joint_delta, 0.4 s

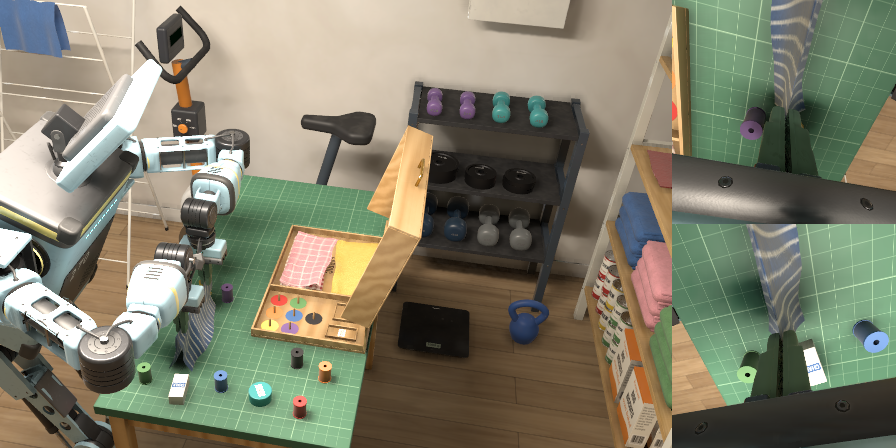R joints 111 32 -89 125 87 -90 3, 370 -90 119, 0 1 -100, 100 0 0, 2. L joints 114 31 -91 125 -92 89 4, 369 91 119, 1 0 -100, -100 0 -1, 2. Torso joints 426. Base. Camera 884 -1229 1280, -11 81 -57, 98 17 4

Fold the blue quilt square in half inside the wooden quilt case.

R563500532484530476483498 L557496540483530536486503 B500500500
